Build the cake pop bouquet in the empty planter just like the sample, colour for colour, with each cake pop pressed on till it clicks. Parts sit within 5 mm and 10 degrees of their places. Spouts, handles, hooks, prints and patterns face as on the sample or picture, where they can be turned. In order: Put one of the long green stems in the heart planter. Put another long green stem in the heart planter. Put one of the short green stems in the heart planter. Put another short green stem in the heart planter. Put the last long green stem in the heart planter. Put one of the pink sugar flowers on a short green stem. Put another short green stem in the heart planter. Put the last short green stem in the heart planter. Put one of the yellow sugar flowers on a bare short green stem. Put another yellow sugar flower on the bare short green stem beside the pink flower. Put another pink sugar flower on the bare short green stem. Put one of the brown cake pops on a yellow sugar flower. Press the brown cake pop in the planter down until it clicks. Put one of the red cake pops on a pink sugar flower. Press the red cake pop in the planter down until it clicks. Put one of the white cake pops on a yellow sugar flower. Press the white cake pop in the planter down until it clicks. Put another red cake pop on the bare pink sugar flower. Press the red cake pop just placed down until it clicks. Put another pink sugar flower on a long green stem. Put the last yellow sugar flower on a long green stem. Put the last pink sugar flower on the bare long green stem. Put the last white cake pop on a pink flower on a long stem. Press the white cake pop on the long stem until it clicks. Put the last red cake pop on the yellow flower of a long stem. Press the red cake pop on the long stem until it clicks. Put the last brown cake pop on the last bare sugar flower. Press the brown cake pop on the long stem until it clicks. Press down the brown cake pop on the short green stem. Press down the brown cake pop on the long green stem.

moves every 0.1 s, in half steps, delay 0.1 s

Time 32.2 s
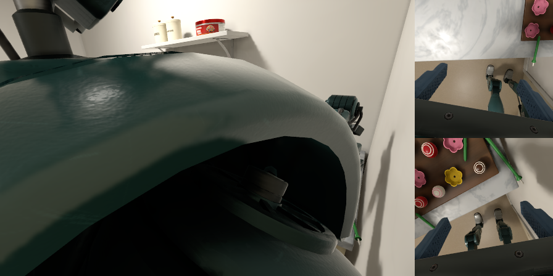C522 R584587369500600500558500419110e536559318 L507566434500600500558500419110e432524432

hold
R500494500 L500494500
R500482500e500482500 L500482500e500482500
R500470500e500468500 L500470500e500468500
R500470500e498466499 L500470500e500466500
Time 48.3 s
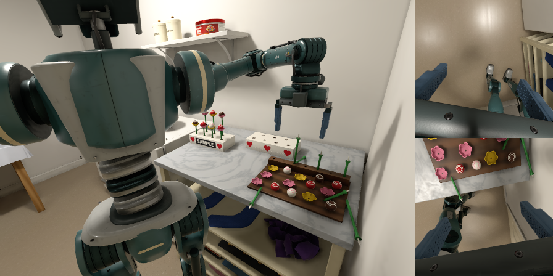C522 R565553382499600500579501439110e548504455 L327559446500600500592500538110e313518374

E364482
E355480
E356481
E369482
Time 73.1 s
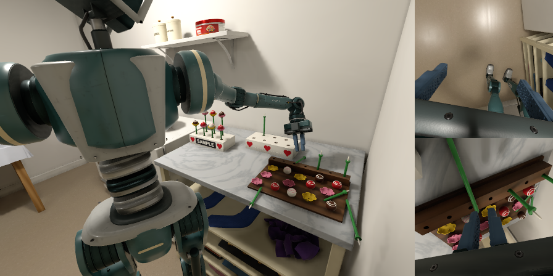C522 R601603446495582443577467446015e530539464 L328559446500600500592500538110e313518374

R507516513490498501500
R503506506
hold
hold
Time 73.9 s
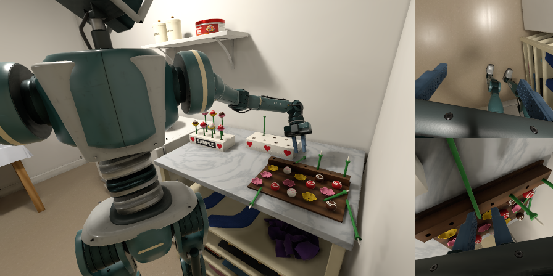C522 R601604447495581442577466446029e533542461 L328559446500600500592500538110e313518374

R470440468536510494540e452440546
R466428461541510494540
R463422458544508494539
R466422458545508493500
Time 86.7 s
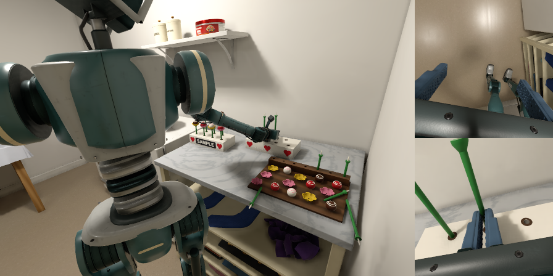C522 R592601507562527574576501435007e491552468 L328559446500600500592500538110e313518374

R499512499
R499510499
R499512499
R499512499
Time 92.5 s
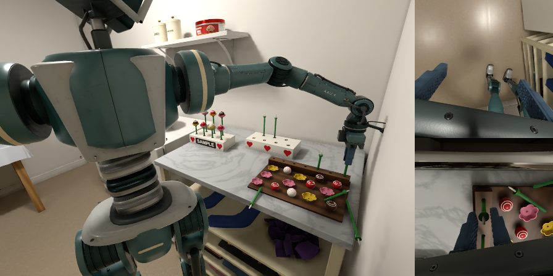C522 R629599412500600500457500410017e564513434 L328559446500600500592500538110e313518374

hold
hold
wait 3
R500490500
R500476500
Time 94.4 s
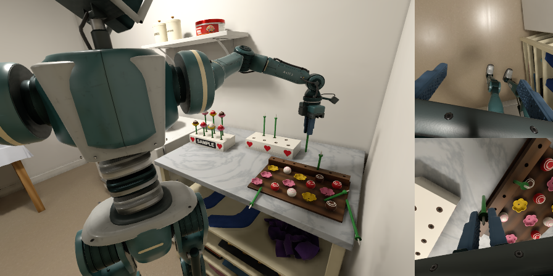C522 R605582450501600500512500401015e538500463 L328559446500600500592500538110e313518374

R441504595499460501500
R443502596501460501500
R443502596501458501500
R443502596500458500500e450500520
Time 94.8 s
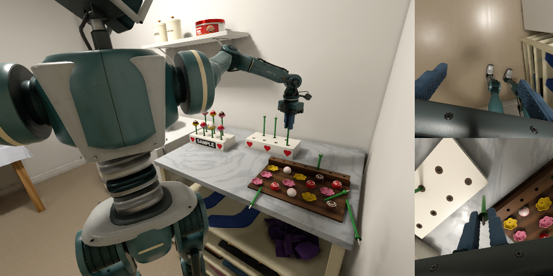C522 R592582471500600499542499409015e525498470 L327559446500600500592500538110e313518374

R441504595500460500500e452498516
R446504591500462500500e460504513
R453502578501468501500e469508511
R463502563501474501500e479506507
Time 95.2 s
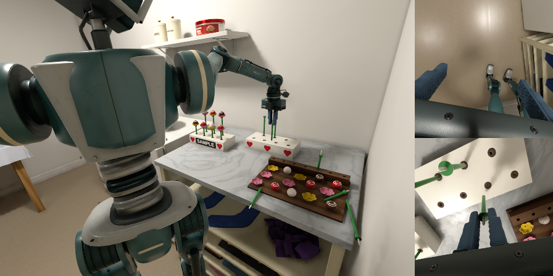C522 R580583492500600499567499426015e514498474 L327559446500600500592500538110e313518374

R475502543500482500500
R485500525500490500500
R491500511
R497500503500498500500
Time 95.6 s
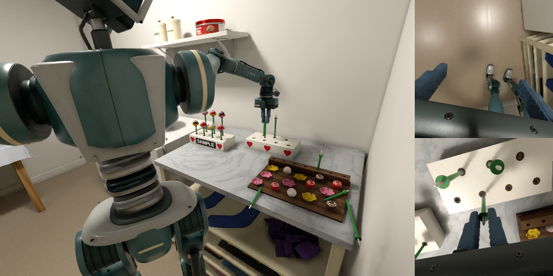C522 R575583500500600499576499434015e510500475 L328559446500600500592500538110e313518374

hold
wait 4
R501498499
hold
hold
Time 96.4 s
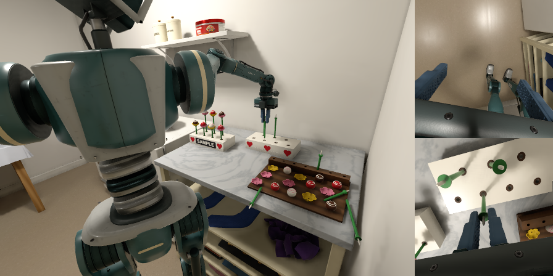C522 R575583500500600499576499435015e510500475 L327559446500600500592500538110e313518374

hold
R500502500
R501506501
R501510501
R499510501
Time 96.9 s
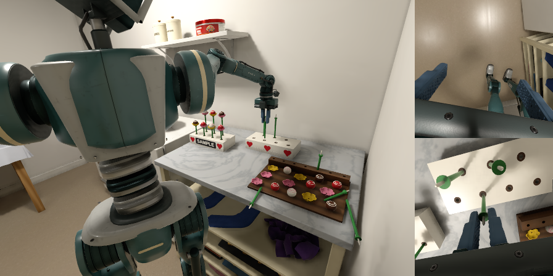C522 R575584500500600499576499435015e510500475 L327559446500600500592500538110e313518374

R499510501
R500512500
R501512499
R500512500
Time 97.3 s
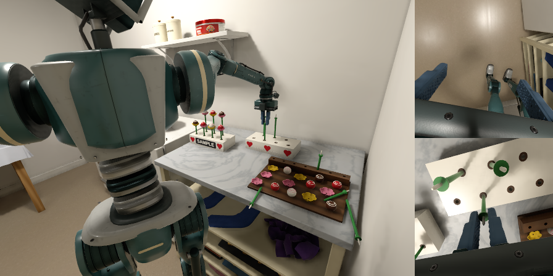C522 R575586500500600499576499435015e511502475 L327559446500600500592500538110e313518374

R500510500
R500510500
R500512500
R500512500
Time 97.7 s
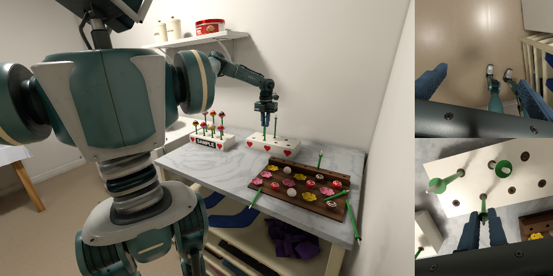C522 R575589500500600499576499435015e511503475 L327559446500600500592500538110e313518374

R501510499
R501510499
R500512500
R500512500
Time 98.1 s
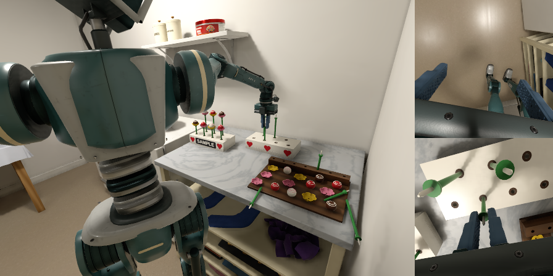C522 R575591500500600499576499435015e512505476 L327559446500600500592500538110e313518374

R500510500
R500510500
R500512500
R500512500
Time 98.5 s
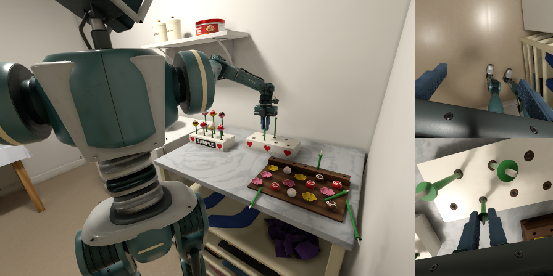C522 R575594500500600499576499435015e512507476 L327559446500600500592500538110e313518374

R500510500e507500499
R500510500
R500510500
R500512500
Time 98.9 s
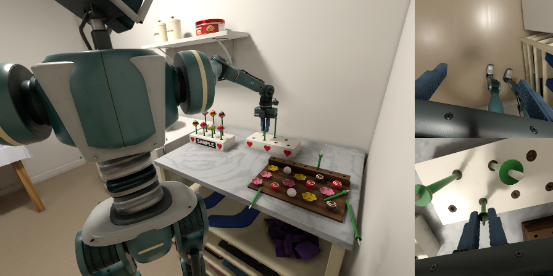C522 R575596500500600499576499435015e513507475 L327559446500600500592500538110e313518374

R500512500
R500500500
hold
hold
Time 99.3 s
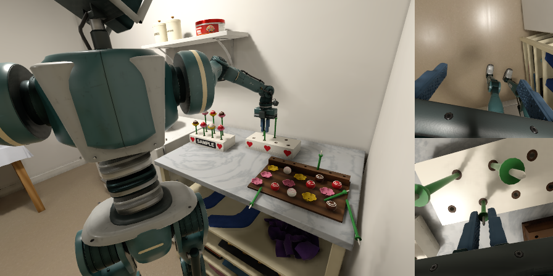C522 R575596500500600499576499435015e513508475 L327559446500600500592500538110e313518374

hold
hold
hold
R500500500500500500514
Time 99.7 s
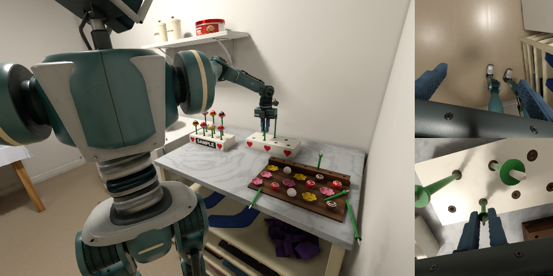C522 R575596500500600499576499435015e513508476 L327559446500600500592500538110e313518374

hold
hold
hold
hold
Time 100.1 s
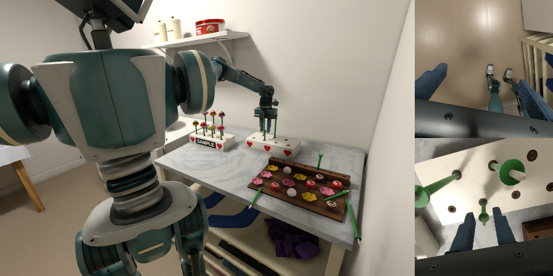C522 R575596500500600499576499435029e513508476 L328559446500600500592500538110e313518374

hold
R500490500
R500474500
R499452496501502501500
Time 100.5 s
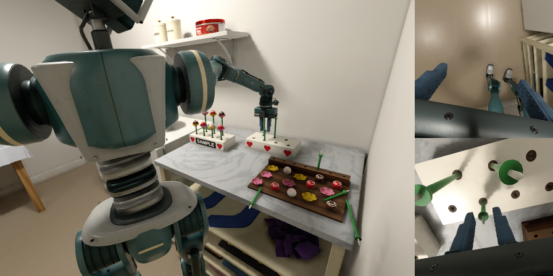C522 R575595500500600499576499435029e513507476 L328559446500600500592500538110e313518374

R496440490501508501500
R487464466496528504500
R479496443493546507500e486482500
R473514434493554510500e492488500
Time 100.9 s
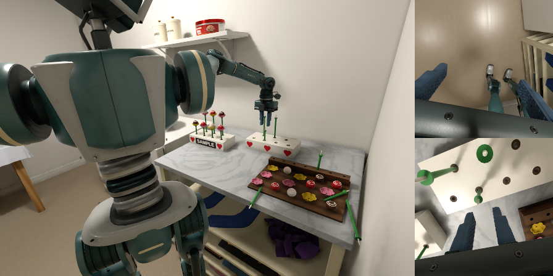C522 R573586495498600498566500424029e509501475 L327559446500600500592500538110e313518374

R470518431494556511491e497494500
R470520431494558511500e501494499
R472520433495558513500
R472518433497556511500
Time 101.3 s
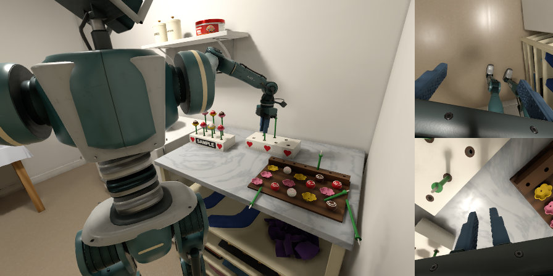C522 R567590480488599497527500404020e508499475 L327559446500600500592500538110e313518374

R472518433498556513500
R473518434501556513500
R475518436501556513500
R475518436501556513500
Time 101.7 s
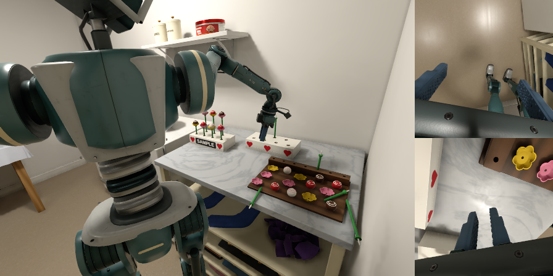C522 R561594465479598504484501401020e511497474 L327559446500600500592500538110e313518374

R473520437503556511500e541490485
R473520437505556511500
R475518436507556510500
R477516436507556510500
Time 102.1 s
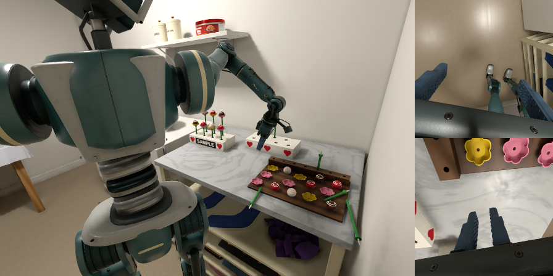C522 R555598451475595518444500417020e520495471 L327559446500600500592500538110e313518374

R477518439508556509500
R477518439510556507500
R479518437508556506500
R482518437508556506500
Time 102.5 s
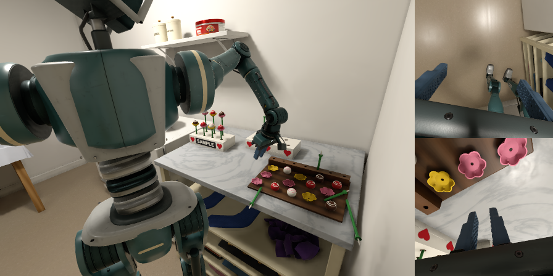C522 R550602437480592534414500449020e534497465 L328559446500600500592500538110e313518374

R482518437511556506500
R480518436511556503500
R480516436511556500500
R482516435511556500500
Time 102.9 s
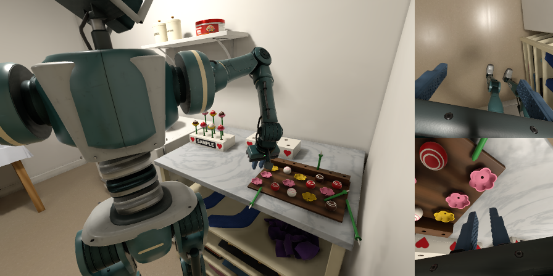C522 R545606423495588547401500490020e551504453 L328559446500600500592500538110e313518374

R483518433511556500500
R485518435511554497500
R485516435511554497500
R486514442509548497500
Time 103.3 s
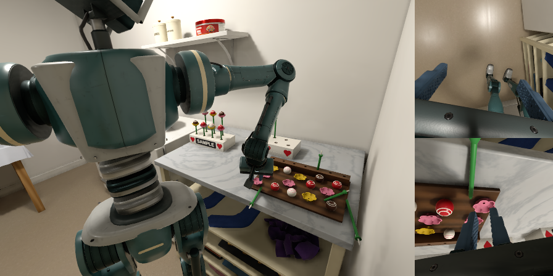C522 R542610409517583552405500532020e566516431 L328559446500600500592500538110e313518374

R488512453506538497500
R494508467504526499500
R496506482504516499500
R497502491
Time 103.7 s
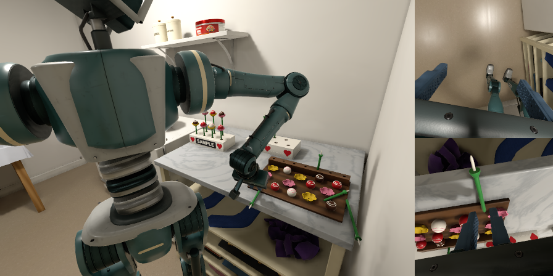C522 R540612400532581550417499555020e570526413 L327559446500600500592500538110e313518374

hold
hold
hold
R500510500499502501500
R499524501497504500500
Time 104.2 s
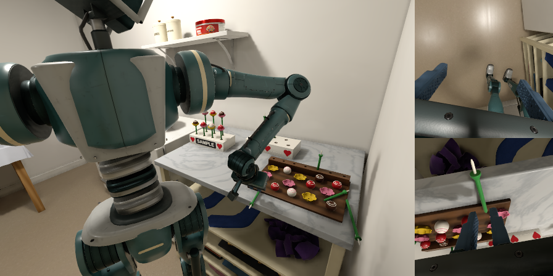C522 R539612399533580550417499556020e570527411 L328559446500600500592500538110e313518374

R499536501
R500542500
R500536500
R500524500
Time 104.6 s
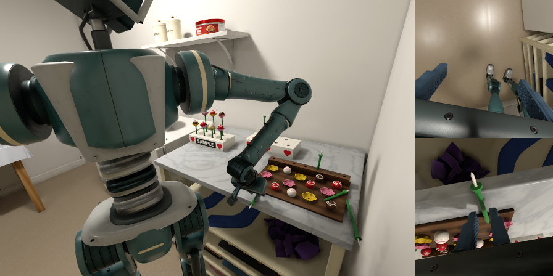C522 R539620399534581548418500558020e570530407 L328559446500600500592500538110e313518374

R500512500
hold
hold
R500500500500500500481
hold
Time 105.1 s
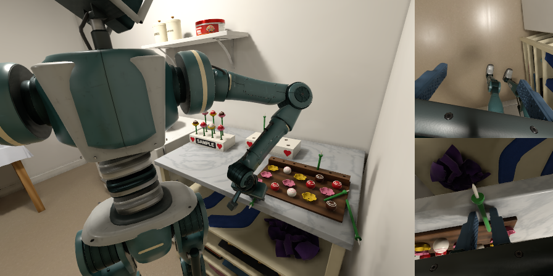C522 R539623399534581548418500558020e570532406 L328559446500600500592500538110e313518374

hold
hold
hold
hold
